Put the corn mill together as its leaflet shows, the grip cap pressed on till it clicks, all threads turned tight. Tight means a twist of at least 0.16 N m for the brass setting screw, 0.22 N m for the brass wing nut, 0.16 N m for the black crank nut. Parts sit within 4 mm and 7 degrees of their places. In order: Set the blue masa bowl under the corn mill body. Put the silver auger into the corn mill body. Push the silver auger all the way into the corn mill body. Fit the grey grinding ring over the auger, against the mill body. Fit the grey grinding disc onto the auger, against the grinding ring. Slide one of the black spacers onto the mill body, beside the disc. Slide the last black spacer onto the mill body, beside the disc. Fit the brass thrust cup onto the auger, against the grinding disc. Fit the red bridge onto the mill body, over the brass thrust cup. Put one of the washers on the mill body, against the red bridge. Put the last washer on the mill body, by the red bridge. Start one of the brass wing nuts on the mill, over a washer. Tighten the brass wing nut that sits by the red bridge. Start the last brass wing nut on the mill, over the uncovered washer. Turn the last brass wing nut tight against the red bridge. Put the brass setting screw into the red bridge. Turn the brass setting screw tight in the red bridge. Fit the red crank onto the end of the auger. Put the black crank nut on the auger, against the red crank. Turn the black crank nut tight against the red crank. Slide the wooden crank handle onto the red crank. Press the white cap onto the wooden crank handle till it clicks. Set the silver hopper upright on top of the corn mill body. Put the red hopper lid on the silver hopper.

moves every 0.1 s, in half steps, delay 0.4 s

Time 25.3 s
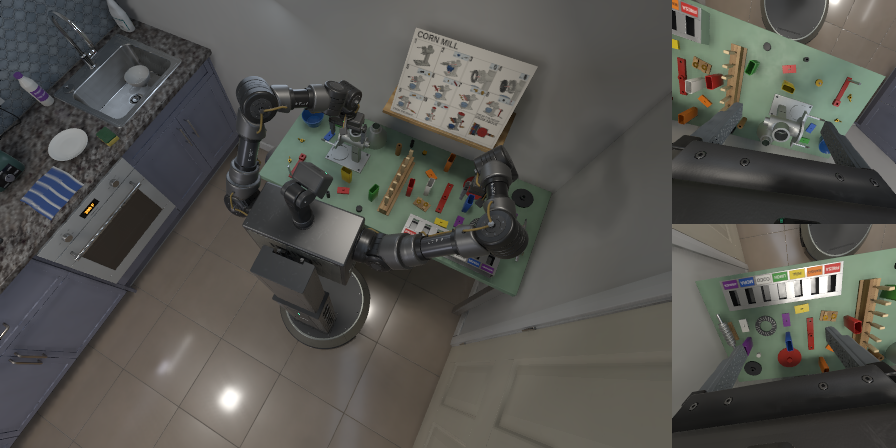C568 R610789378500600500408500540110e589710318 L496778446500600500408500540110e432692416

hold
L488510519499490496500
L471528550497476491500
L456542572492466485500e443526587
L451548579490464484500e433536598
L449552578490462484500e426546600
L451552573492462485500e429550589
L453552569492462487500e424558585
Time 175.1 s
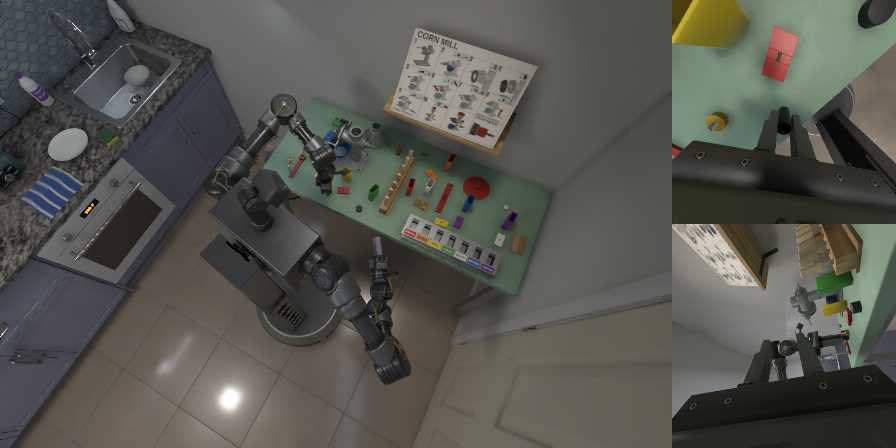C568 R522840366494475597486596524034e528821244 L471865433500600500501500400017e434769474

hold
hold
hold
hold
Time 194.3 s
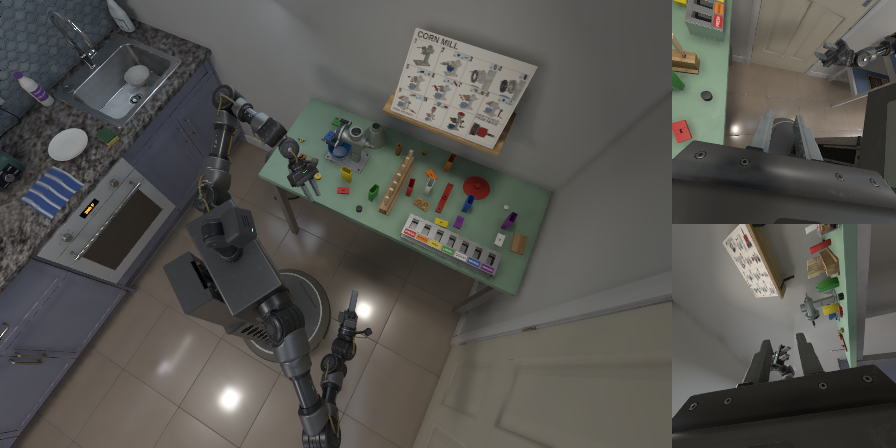C568 R496840306525475594494596527034e469821193 L462806392536571440432476431028e385757475

B434505421
B437505422
B441505426
R500500500 B447504435
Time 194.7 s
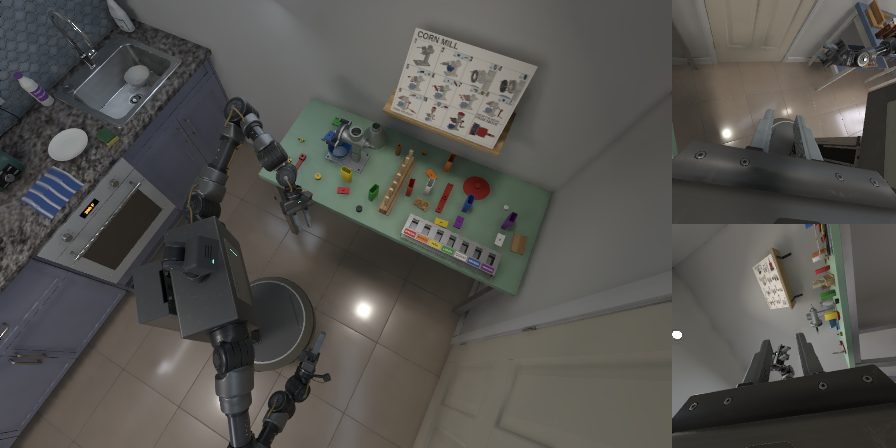C568 R464840269547475585501596528034e410821166 L452806360521571433417476449028e398757460

L503502503 B453503443
B459503451
B466502459
R501500503 L501500503 B474502469
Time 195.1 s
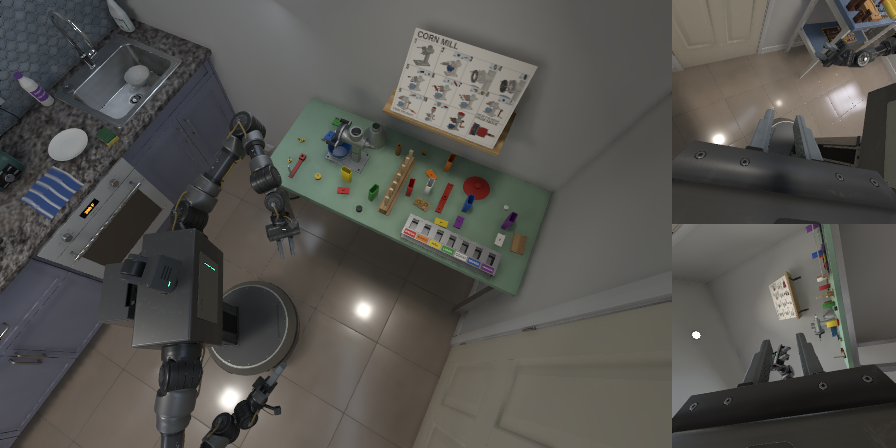C568 R428840243565475572507596527034e352821154 L436806334506571430408476469028e406757443

R504500501 B483501480
B491501488
R506500502 L503502503 B500501498
B507501501
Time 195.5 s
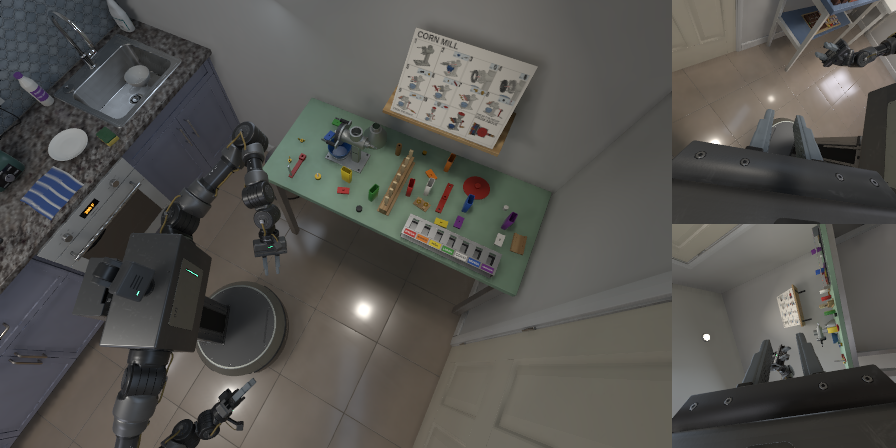C568 R403840231574475563511596526034e311821154 L423806321496571430405476482028e409757431

B515501504
B523501506
B530501508
B537501510
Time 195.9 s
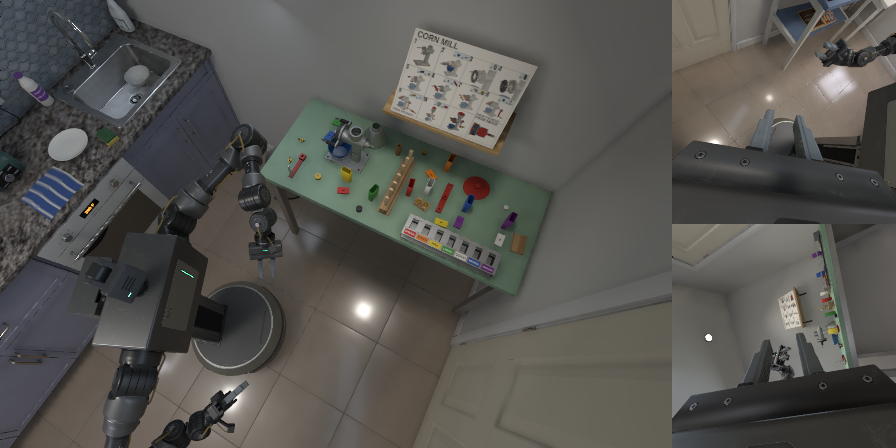C568 R399840230575475561511596525034e302821155 L421806319495571430404476483028e408758429

B543501513
B551501518
B556501521
B560501524
